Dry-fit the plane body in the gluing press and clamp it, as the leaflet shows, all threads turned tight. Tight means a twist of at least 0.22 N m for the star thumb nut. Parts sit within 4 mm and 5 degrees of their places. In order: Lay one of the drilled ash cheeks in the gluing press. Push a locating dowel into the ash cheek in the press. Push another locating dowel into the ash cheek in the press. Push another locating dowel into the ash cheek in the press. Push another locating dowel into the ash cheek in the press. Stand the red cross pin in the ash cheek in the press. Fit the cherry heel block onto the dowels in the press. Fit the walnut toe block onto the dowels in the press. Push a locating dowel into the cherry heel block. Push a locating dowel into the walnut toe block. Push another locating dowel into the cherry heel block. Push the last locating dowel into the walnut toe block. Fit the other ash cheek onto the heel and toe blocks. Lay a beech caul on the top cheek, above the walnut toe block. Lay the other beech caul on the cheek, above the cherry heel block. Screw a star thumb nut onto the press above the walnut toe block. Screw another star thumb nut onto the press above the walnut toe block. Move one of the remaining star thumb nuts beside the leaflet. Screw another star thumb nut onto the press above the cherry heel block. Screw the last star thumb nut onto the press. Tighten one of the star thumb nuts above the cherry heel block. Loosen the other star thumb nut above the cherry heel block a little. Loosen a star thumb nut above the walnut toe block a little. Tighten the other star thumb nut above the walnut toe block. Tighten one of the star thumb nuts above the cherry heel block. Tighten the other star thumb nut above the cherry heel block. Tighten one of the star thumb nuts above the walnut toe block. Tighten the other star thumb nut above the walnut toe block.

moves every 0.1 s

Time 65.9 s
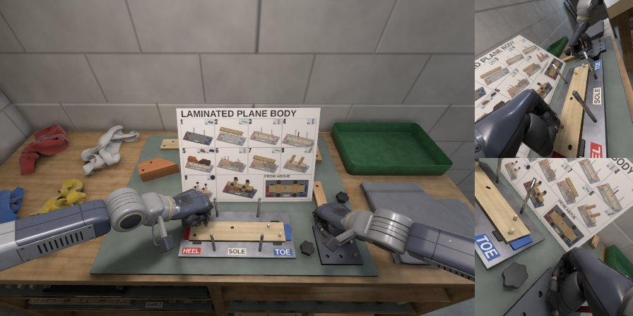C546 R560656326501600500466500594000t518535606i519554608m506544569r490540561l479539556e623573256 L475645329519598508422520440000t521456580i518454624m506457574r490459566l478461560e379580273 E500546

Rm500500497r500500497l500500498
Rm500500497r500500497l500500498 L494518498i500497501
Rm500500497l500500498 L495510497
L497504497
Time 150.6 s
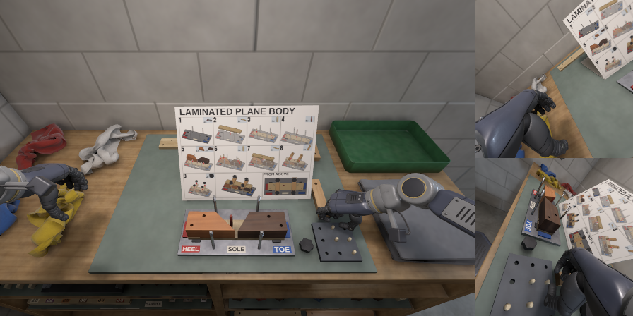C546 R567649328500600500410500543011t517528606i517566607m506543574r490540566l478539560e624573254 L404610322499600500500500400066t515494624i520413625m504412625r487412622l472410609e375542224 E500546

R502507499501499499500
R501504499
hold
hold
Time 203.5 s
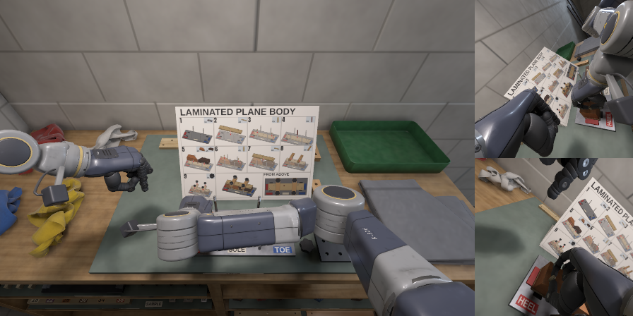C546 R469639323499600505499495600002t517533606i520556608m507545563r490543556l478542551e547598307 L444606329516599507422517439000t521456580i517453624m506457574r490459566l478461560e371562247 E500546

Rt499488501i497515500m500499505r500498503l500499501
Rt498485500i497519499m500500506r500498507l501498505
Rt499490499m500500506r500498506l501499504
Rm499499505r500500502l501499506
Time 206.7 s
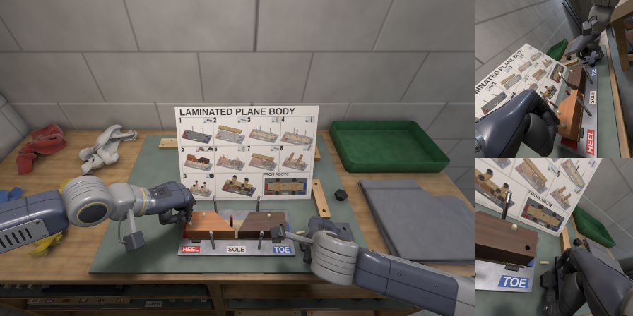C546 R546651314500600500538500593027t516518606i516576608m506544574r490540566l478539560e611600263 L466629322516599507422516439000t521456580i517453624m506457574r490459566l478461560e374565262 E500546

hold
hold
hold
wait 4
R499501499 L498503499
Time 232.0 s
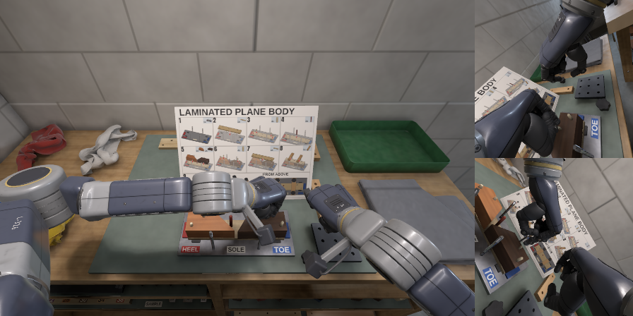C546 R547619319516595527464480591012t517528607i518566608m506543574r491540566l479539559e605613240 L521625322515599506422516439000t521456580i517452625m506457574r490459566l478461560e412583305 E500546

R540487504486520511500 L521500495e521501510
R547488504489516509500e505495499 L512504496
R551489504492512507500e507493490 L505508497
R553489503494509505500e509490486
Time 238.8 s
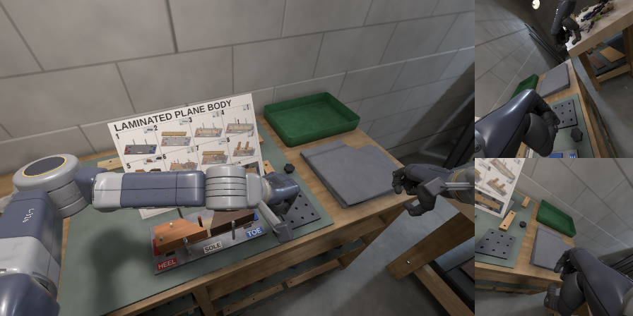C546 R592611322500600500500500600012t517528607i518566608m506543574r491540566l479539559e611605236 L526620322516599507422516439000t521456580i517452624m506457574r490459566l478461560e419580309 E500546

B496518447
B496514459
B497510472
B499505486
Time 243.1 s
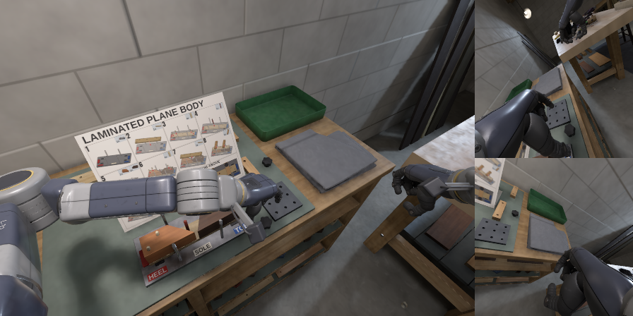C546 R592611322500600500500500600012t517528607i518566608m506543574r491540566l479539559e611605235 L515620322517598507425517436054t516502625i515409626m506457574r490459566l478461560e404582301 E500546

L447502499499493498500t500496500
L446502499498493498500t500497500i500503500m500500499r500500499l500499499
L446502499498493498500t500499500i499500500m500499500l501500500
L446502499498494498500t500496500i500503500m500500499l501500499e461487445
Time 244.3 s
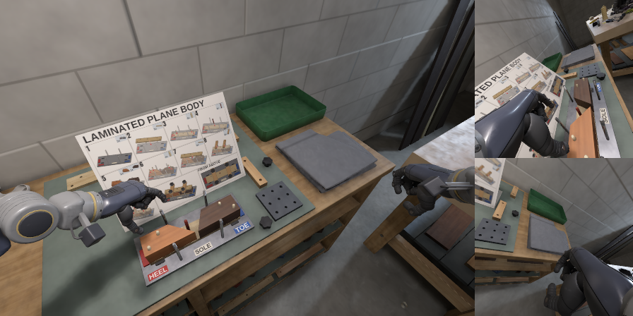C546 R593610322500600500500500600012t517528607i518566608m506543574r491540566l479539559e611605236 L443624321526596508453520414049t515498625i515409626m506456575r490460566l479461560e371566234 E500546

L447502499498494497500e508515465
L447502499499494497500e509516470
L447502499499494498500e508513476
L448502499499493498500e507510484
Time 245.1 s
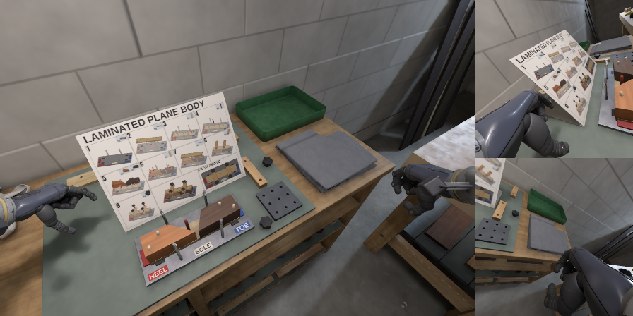C546 R593611323500600500500500600012t517528607i518566608m506543574r491540566l479539559e611605236 L397627325532594510476518405049t515498625i515409626m506456575r490460566l479461560e376577219 E500546

L464510534497485495500
L473512541497484495500
L480513545497484495500e494501539
L484514547497484495500e495497544
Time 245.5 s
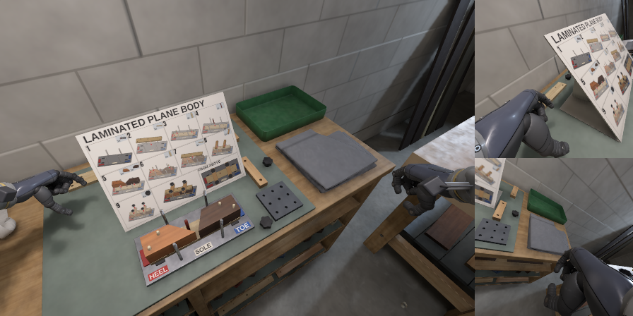C546 R593610323500600500500500600012t517528607i518566608m506543574r491540566l479539559e612605236 L384632342538592513499514401049t515498625i515409626m506456575r490460566l479461560e373578234 E500546

L485514548497483495500
L487514548497483495500
L489515548497483495500
L493517547497483495500e508499549
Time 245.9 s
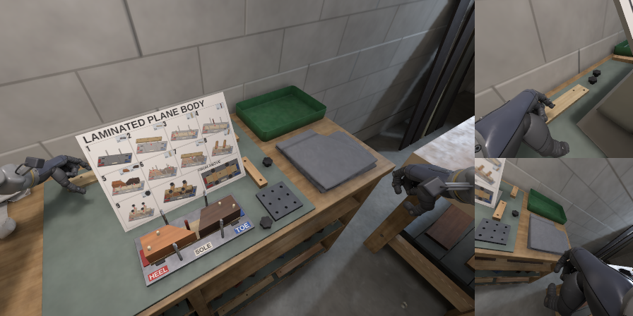C546 R593610322500600500500500600012t517528607i518566608m506543574r491540566l479539559e611605236 L378639363542589518525508403050t515498625i515409626m506456575r490460566l479461560e374579254 E500546

L498519545498483495500
L504518538498485496500
L509517530498488497500
L509513521499491498500
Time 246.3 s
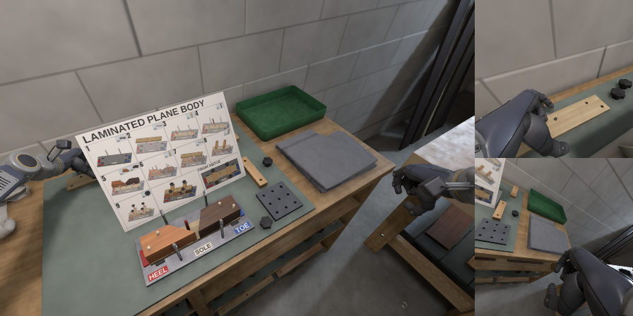C546 R593610322500600500500500600012t517528607i518566608m506543574r491540566l479539559e611605235 L379647380544587524545502411050t515498625i515409626m506456575r490460566l479461560e379580271 E500546

L507509513499494499500
L504504506500496500500
hold
hold
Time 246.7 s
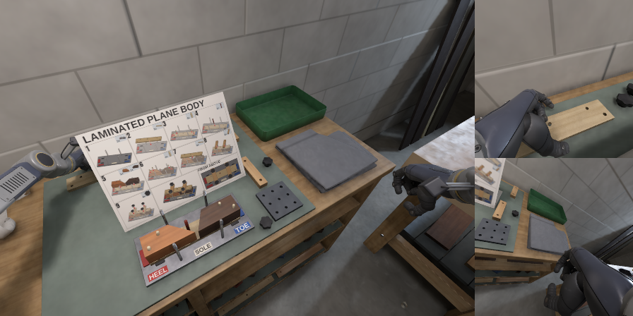C546 R593610322500600500500500600012t517528607i518566608m506543574r491540566l479539559e611605235 L381650384543587526551501414050t515498625i515409626m506456575r490460566l479461560e381580275 E500546

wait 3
L501499499
L502499499
hold
hold
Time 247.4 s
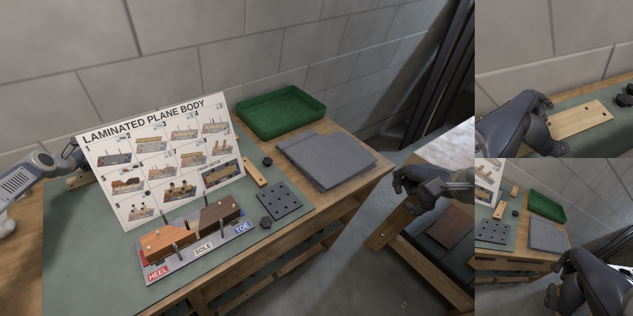C546 R593610322500600500500500600012t517528607i518566608m506543574r491540566l479539559e611605236 L381649384543587526551501414050t515498625i515409626m506456575r490460566l479461560e381580275 E500546

hold
L500505499t500496500i500503500
L500510498
L500511498499500499500
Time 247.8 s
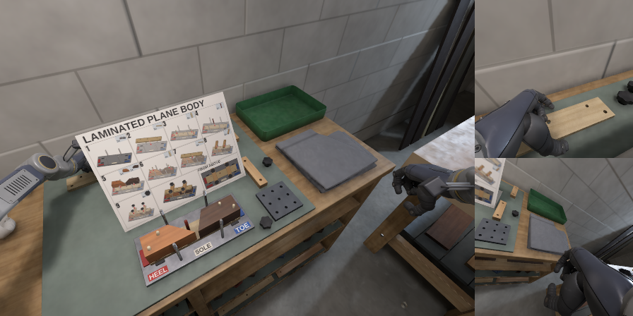C546 R593610322500600500500500600012t517528607i518566608m506543574r491540566l479539559e611605236 L381652384543587526551500414045t515494625i515412626m506456575r490460566l479461560e382582275 E500546

L499509499t500497500i500503500
L501505499t500497500
L501501499t500497500i500503500
Lt500497500i500503500
Lt500497500
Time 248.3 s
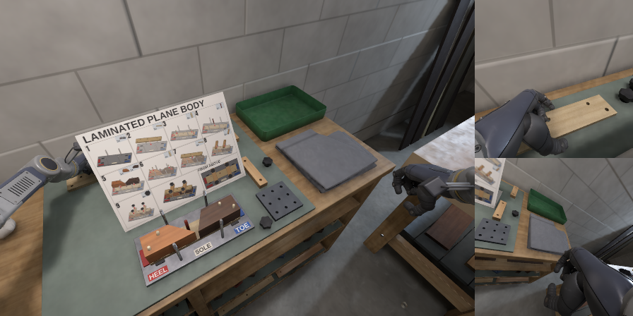C546 R593610322500600500500500600012t517528607i518566608m506543574r491540566l479539559e611605236 L381654384544586525551500414040t515491625i515415626m506456575r490460566l479461560e383584276 E500546

Lt500497500i500503500
Lt500497500i500504500
Lt500497500
Lt499497500i499503500
Lt499497500i499504500
Lt500497500
L500498499t500501500i500500499
L500495499t501478496i502522496m500500498r500499499l500500498
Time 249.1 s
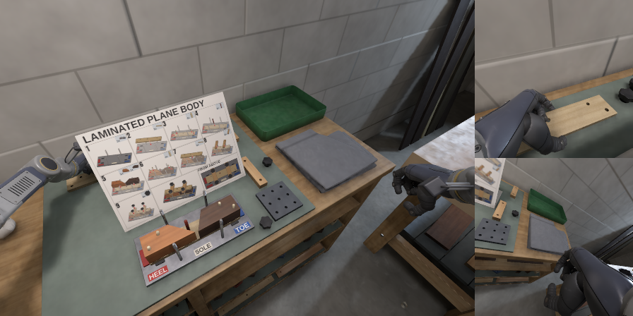C546 R593610322500600500500500600012t517528607i518566608m506543574r491540566l479539559e611605236 L381654384543587525551500414035t515488625i515418626m506456575r490460566l479461560e383584276 E500546

L500491499t504455485i506544485m500500497r500500497e498492501
L500488499501500500500t507441473i509555473m500500497l501500497e497490500
L500491499t507443473m500500497r500500497
L501495499t507443471i512559469m500500497r500500497l501499497
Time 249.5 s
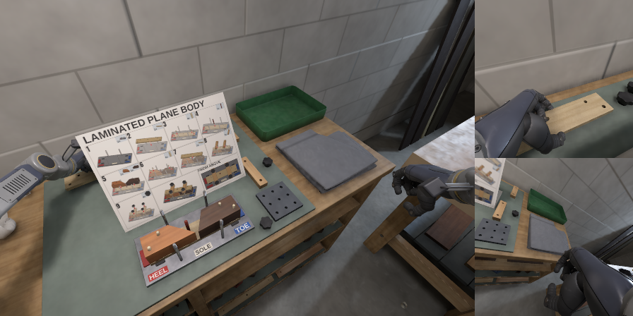C546 R593611322500600500500500600012t517528607i518566608m506543574r491540566l479539559e611605235 L381651384543586526550500414027t516478624i513414624m506456571r490460563l479461557e382581275 E500546

Lt505450474i512565468m500500497r500500497
Lt504455476m500500497r500500497l500500498
Lt503458477m500500497r500499497l500500498
Le502509498
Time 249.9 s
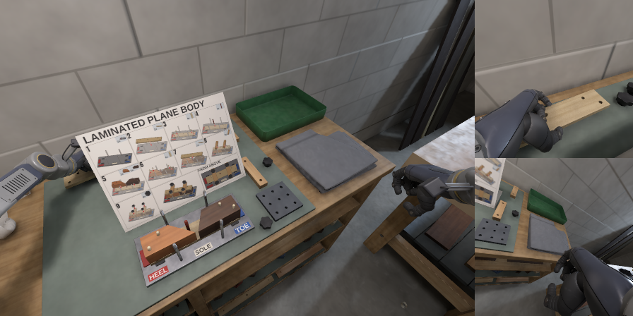C546 R593611322500600500500500600012t517528607i518566608m506543574r491540566l479539559e611605235 L381651384544586525550500414024t516471622i513408621m506456567r490460559l479460554e382581275 E500546

Lt505457476i512573470m500500497r500499498l500499498e503515497
Le504517497
Le505517497
Lt506457476m500499498r499499499l500499499e507519498
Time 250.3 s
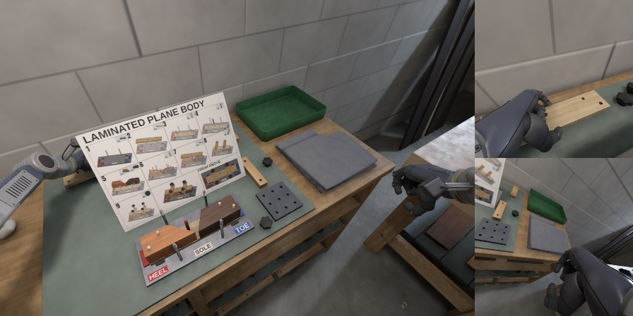C546 R593611322500600500500500600012t517528607i518566608m506543574r491540566l479539559e611605235 L381651384544586525550500414024t515471622i513407621m506456564r490459557l479459552e383587273 E500546

Le508519498
Le509519499
Lr500498499e510518500
Le510517501
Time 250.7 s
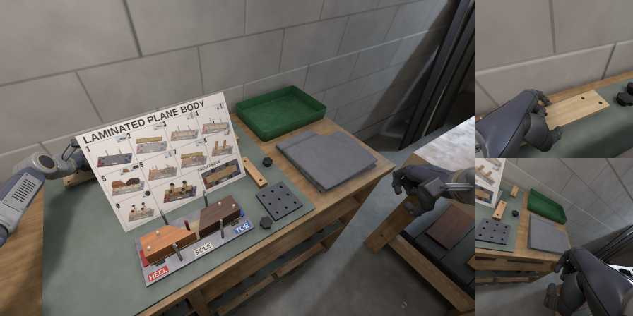C546 R593611322500600500500500600012t517528607i518566608m506543574r491540566l479539559e611605235 L381651384544586525550500414024t515470622i513406621m506455562r490458556l478459551e387596272 E500546

Le512517502
Le512516503
Le513515504
Le514515505
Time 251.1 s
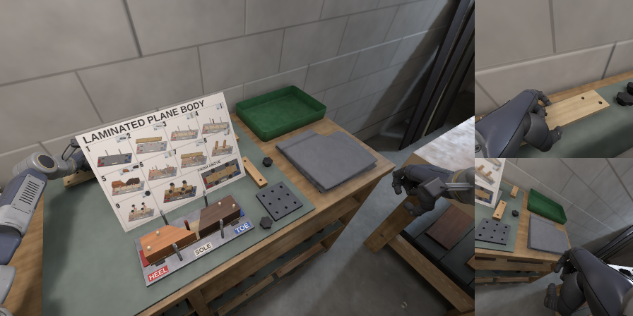C546 R593611322500600500500500600012t517528607i518566608m506543574r491540566l479539559e611605235 L381651384544586525550500414024t515470622i513406621m506455562r490457556l478459551e392603272 E500546

Le515514506
L500491499e511509505
L500481499e503501503
L500467499e494494501
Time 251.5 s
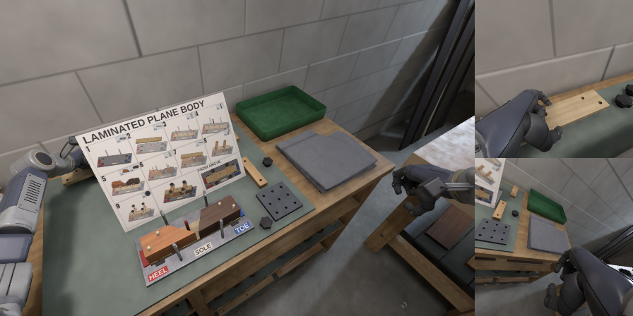C546 R593611322500600500500500600012t517528607i518566608m506543574r491540566l479539559e611605235 L381649384544586525550500414024t515470622i513406621m506455562r490457556l478459551e396607274 E500546

L500455499e489488501
L500447499
L501445499
L501444499t505457475i512575469
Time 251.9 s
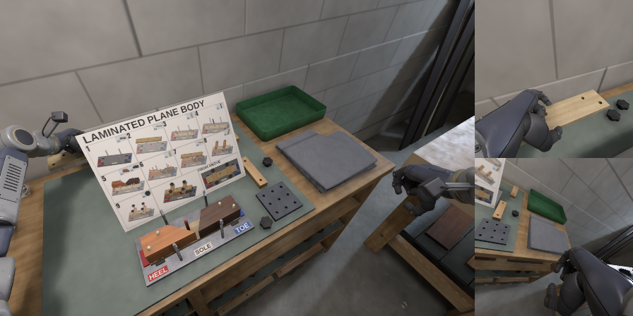C546 R593610322500600500500500600012t517528607i518566608m506543574r491540566l479539559e611605235 L381626384543586526551500414024t515470622i513406621m506455562r490457556l478459551e391601274 E500546

L500444499
L501445498e488473508
L503446497e489472507
L506451494500501500500e491476505
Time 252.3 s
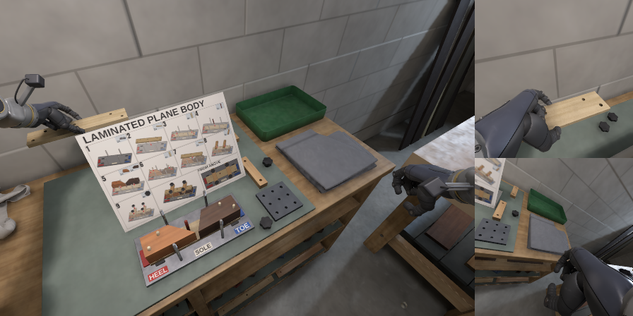C546 R593611322500600500500500600012t517528607i518566608m506543574r491540566l479539559e611605235 L381603384543586526551500414024t512469622i514405621m506455562r490457556l478459551e386590277 E500546

L511458489
L519466482500501501500
L525473475500502501500
L531479469500502501500
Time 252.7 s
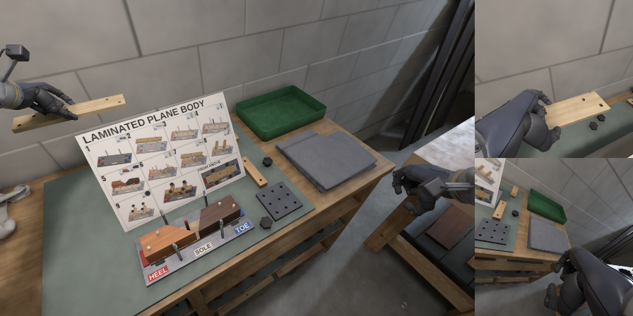C546 R593611322500600500500500600012t517528607i518566608m506543574r491540566l479539559e611605235 L389587377543587525549501413023t512469622i514405621m506455562r490457556l478459551e384586275 E500546

L537484465500502501500
L540491464500502501500e497510485
L542496464500502501500e499511486
L543502466500502500500e502514488
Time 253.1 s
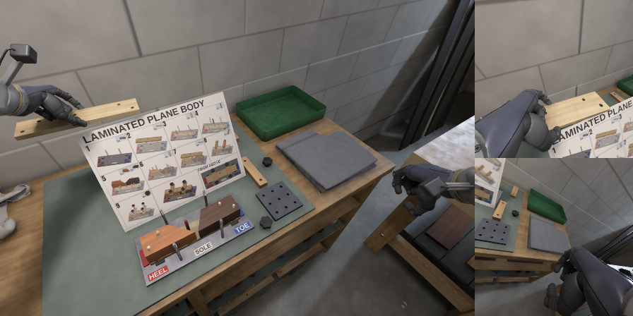C546 R593610322500600500500500600012t517528607i518566608m506543574r491540566l479539559e611605236 L405583362541588524547502412023t512469622i514405621m506455562r490457556l478459551e382591268 E500546

L544508468500502500500e504516490
L544515469e506519491
L544520471e506517490
L542522473e506515490
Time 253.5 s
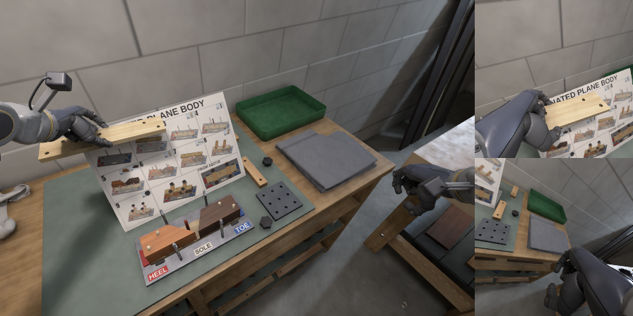C546 R593610322500600500500500600012t517528607i518566608m506543574r491540566l479539559e611605236 L424589349541588524546503411023t512469622i514405621m506455562r490457556l478459551e384598264 E500546

L542522473500501500500e509516493
L543522473t509458475e512518496
L543522473e513518499
L542523474499501500500e514517501
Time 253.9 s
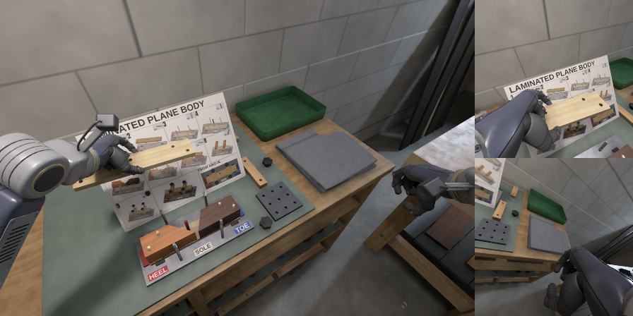C546 R593611322500600500500500600012t517528607i518566608m506543574r491540566l479539559e611605236 L443599337541588524546503411023t513469622i514405621m506455562r490457556l478459551e389606261 E500546

L542523474e515517503
L541523474e517518503
L539525475e518519501
L532530479e516518491
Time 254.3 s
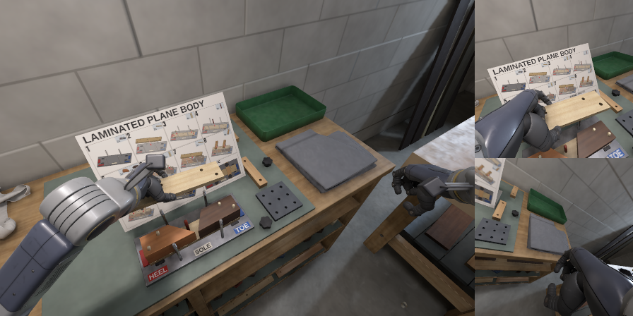C546 R592611322500600500500500600012t517528607i518566608m506543574r491540566l479539559e611605236 L461610327542588523545502411023t513469622i514405621m506455562r490457556l478459551e397614262 E500546

L524535484500501501500e511516480
L515537489e504511473
L508536493e497504473
L503530496t508458474i511577469e494499479
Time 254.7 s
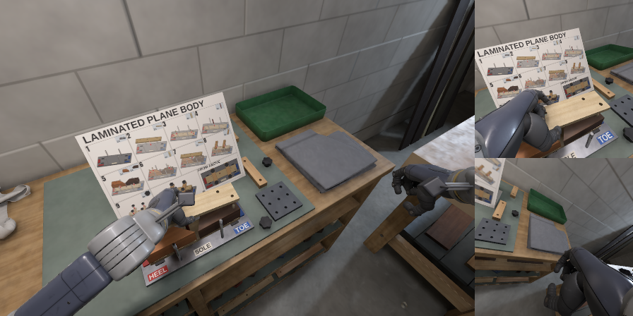C546 R592611322500600500500500600012t517528607i518566608m506543574r491540566l479539559e611605236 L469626322541588523544503410023t513469622i514405621m506455562r490457556l478459551e399619252 E500546

L501522497e494497486
L500512498e495498494
L499504499
hold
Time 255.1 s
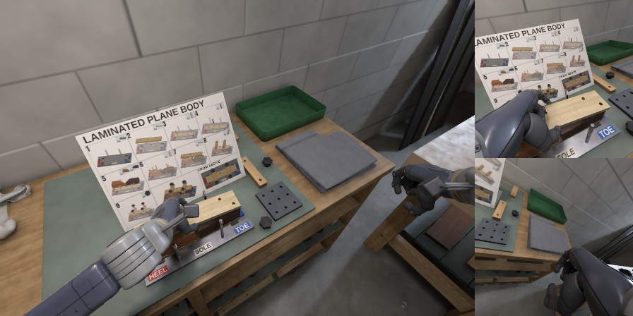C546 R592611322500600500500500600012t517528607i518566608m506543574r491540566l479539559e611605236 L469632321541588523544502410023t513468621i514404621m506455562r490457556l478459551e397618248 E500546

L499499499
hold
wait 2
L499499499t509458474
L498499499
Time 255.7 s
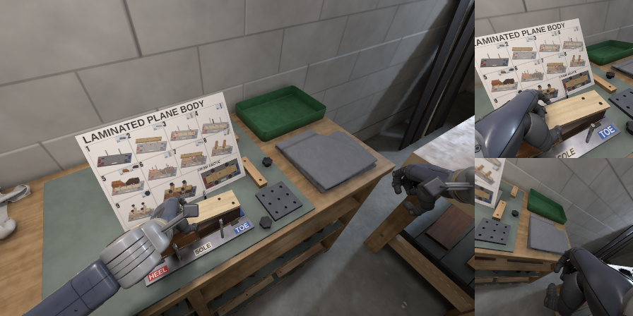C546 R592611322500600500500500600012t517528607i518566608m506543574r491540566l479539559e611605236 L469632321541588523544502410023t515468621i514404621m506455562r490457556l478459551e397618248 E500546

hold
hold
L501500499500499499500
L502501499499498498500t506462478i510572478
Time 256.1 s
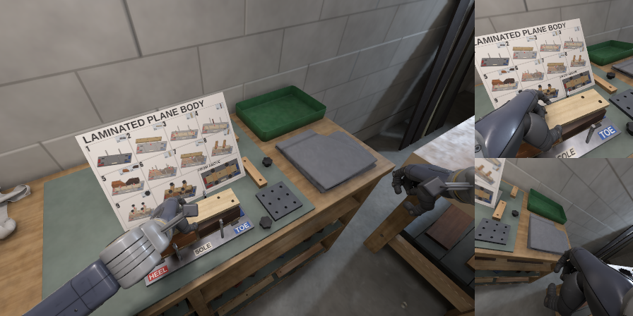C546 R593611322500600500500500600012t517528607i518566608m506543574r491540566l479539559e611605236 L469632322542588523545502411023t516468622i514404620m506455562r490457556l478459551e397618248 E500546

L502502498499497498500t505466481i509570481
L501501498499497498500t504468484i509567484
Lt503470485
Lt502471486i510566484
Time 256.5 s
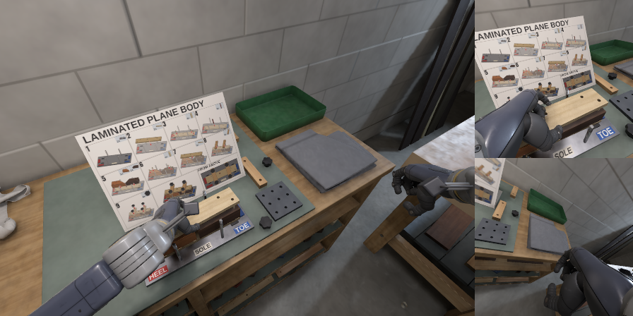C546 R592611322500600500500500600012t517528607i518566608m506543574r491540566l479539559e611605236 L470633321543587523548499412024t517469622i512405621m506455562r490457556l478459551e399620248 E500546

Lt502471487
Lt502471487i510563485
Lt502471487i509561485
L499501499501502500500
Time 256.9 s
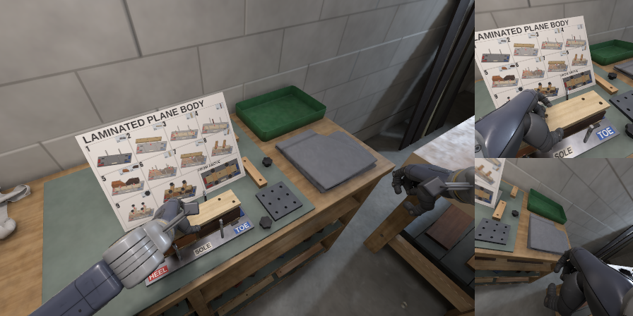C546 R592611322500600500500500600012t517528607i518566608m506543574r491540566l479539559e611605236 L470633321543587523548500412026t516474623i513410623m506455562r490457556l478459551e399619248 E500546

L499502498502503501500t501469487
L499503498502502501500
L500503498502501500500t502468487i508557485
L499505499501501500500i508556485
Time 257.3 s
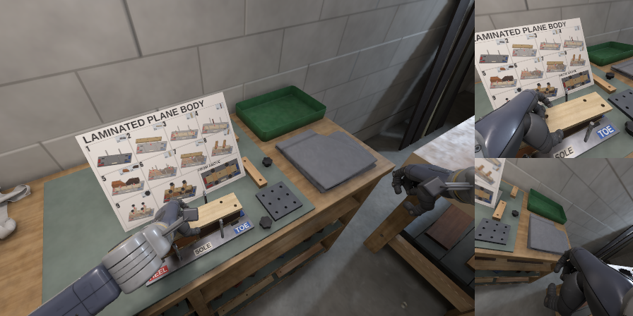C546 R593611322500600500500500600012t517528607i518566608m506543574r491540566l479539559e611605236 L470634321543587524545502411027t514476623i514411623m506455562r490457556l478459551e396618246 E500546

L499506499
L499508499
L499510499
L499499500499500500500
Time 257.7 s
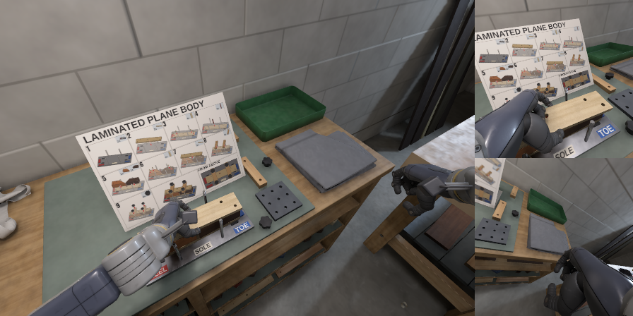C546 R592611323500600500500500600012t517528607i518566608m506543574r491540566l479539559e611605236 L469635322543587525544504411027t516475623i514411623m506455562r490457556l478459551e395617246 E500546

hold
L500499500
hold
hold
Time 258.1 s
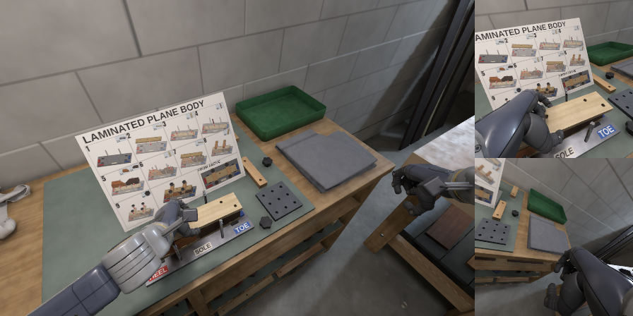C546 R592611322500600500500500600012t517528607i518566608m506543574r491540566l479539559e611605236 L470634321543587524545503411027t515476623i513412624m506455562r490457556l478459551e396617246 E500546

hold
L499497499499499500500
L499496499
L499496500499499499500
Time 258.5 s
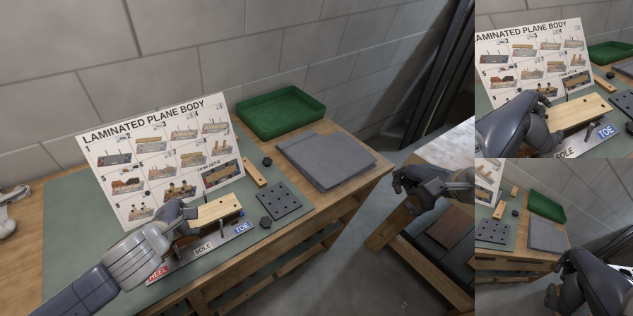C546 R592611322500600500500500600012t517528607i518566608m506543574r491540566l479539559e611605236 L469633321543587523545502411027t514476623i513412624m506455562r490457556l478459551e397618246 E500546

L498497501498498499500
L498499501498498499500
L498499501498498499500t502467487
hold
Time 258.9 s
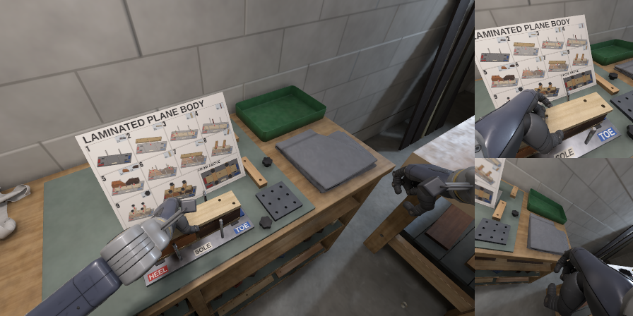C546 R592611322500600500500500600012t517528607i518566608m506543574r491540566l479539559e611605236 L469633322544587522548498412028t514477623i513412624m506455562r490457556l478459551e399619247 E500546

hold
hold
hold
hold
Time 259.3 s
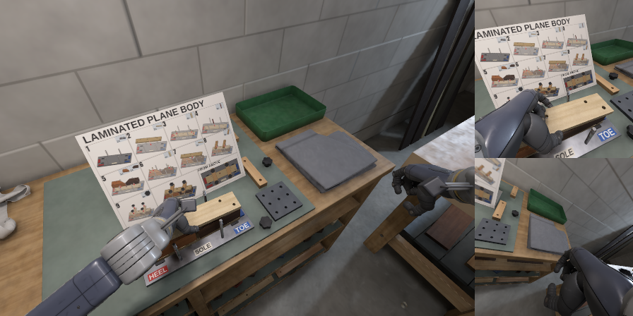C546 R592611322500600500500500600012t517528607i518566608m506543574r491540566l479539559e611605236 L469633322544587522548498412028t513477623i513413624m506455562r490457556l478459551e399619247 E500546

L499499500501499499500
L500500500501498499500
L500500500501498499500
L500500500500498499500
